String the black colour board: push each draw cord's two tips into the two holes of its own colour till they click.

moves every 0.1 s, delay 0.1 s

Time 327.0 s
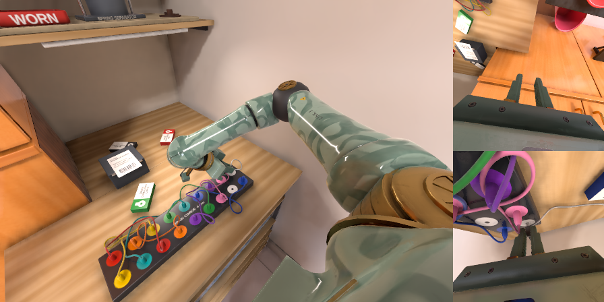C541 R502614353557572540442500582010e536546345 L385545255466586537427501432026e383522170 E458541

R502507500499500500500
R502508500
R502510500498500501500
R502510500
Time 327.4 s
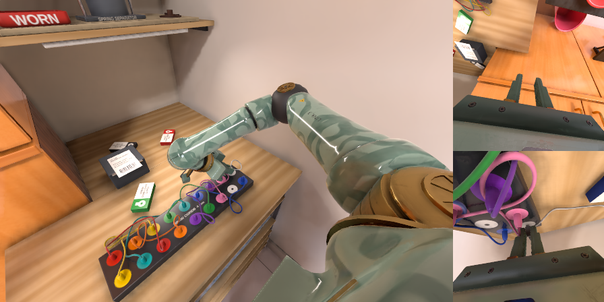C541 R502615353557572540442501581010e536547346 L385545255466586537427501432026e383522170 E458541

R502509500
hold
R502503500
R501500500500500501500
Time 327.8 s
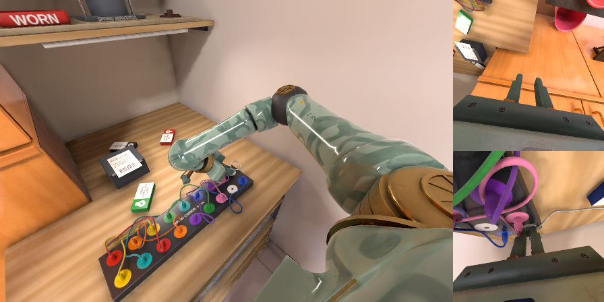C541 R502616353557572540442501581010e536548346 L385545255466586537427501432026e383522170 E458541

R500499500
R500497500501500500500
hold
hold
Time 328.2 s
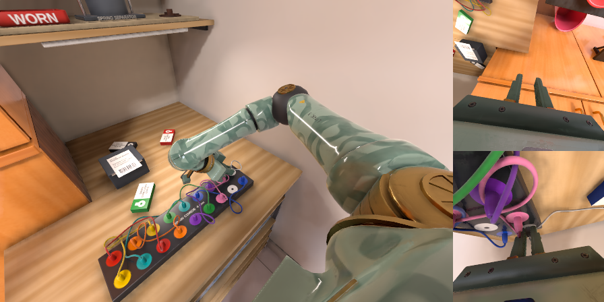C541 R502616353556573540442501581010e537547345 L385545255466587537427501432026e383522169 E458541

hold
hold
hold
R500497500501500499512
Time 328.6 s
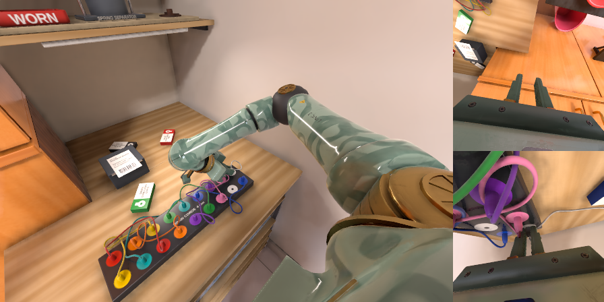C541 R502616353556573539442501581010e537547345 L385545255466586537427501432026e383522169 E458541

hold
hold
hold
R497496497500500503504
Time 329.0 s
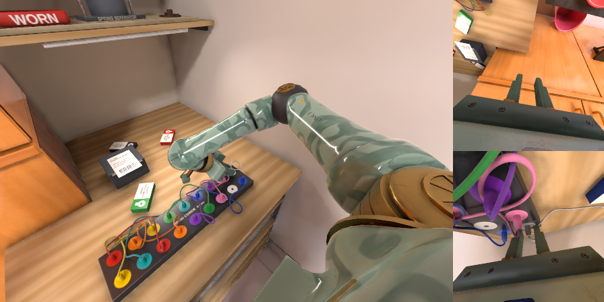C541 R502615353557572540442500581022e536547345 L385545255466586537427501432026e383522170 E458541

R492488494501498508500
R489481493504499513500
R489480497508503518500
R491481502510508521500
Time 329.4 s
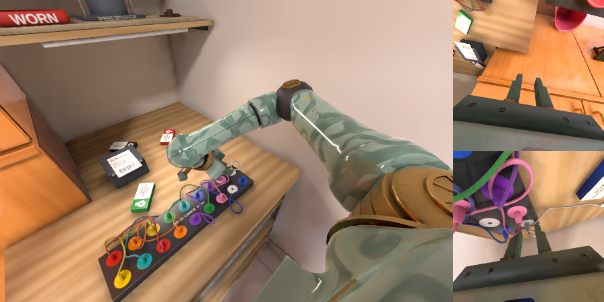C541 R499610351546577543442489581026e541543346 L385545255466586537427501432026e383522170 E458541

R493482508511512523500
R495484513512515523500
R496488516512517523500
R495492519511517523500
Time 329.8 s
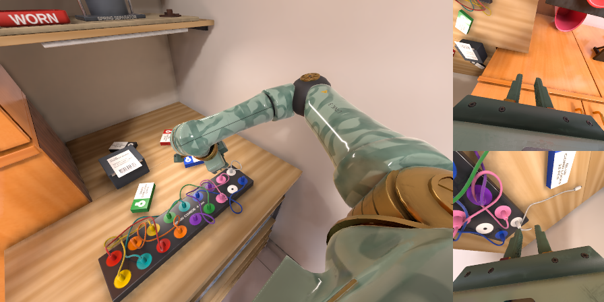C541 R496603355528582550467460585026e549542346 L385545255466586537427501432026e383522169 E458541

R495495520510517523500
R495496521509517523500
R494496522509517523500
R493497522509517524500
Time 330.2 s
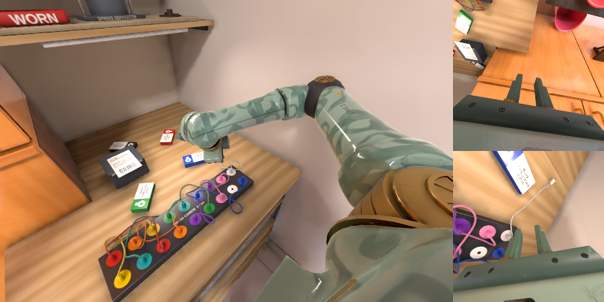C541 R493601364514582555506443582026e556544345 L385545255466586537427501432026e383522169 E458541

R493498523508516524500
R494498524508516524500
R494499525508516525500
R493499525507514525500
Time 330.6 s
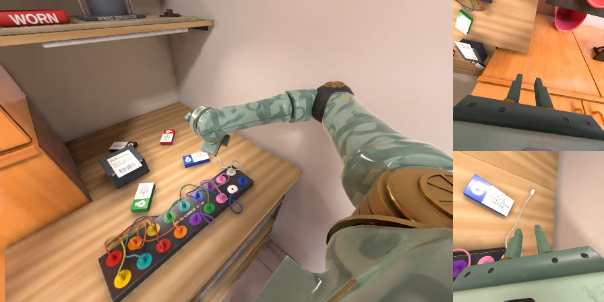C541 R490600374501578563546444569026e561547344 L385545255466586537427501432026e383522169 E458541

R493500526507513526500
R492500527507513527500
R492501529506512527500
R491504531506510527500
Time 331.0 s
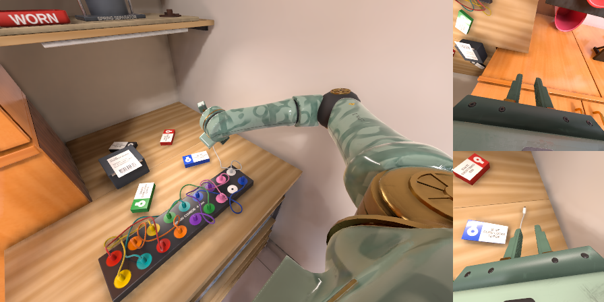C541 R486600386487569571577462551026e565550343 L385545255466586537427501432026e383522169 E458541

R490507533505509528500
R491511532504506525500
R492516529503504522500
R493521521502502516500
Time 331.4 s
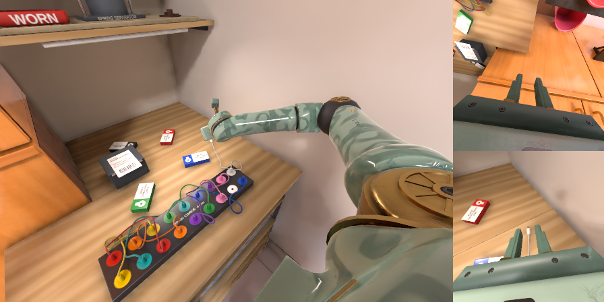C541 R482604400472557577592492539026e566556342 L385545255466586537427501432026e383522169 E458541

R496525512500501508500
R498525505
R499520501500500498500
R499512499
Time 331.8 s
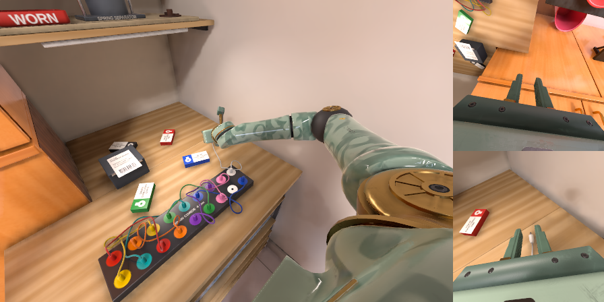C541 R481614405468554578593502537026e563560342 L385545255466586537427501432026e383522169 E458541

R500505499
R501501499499500500500
hold
R500499500
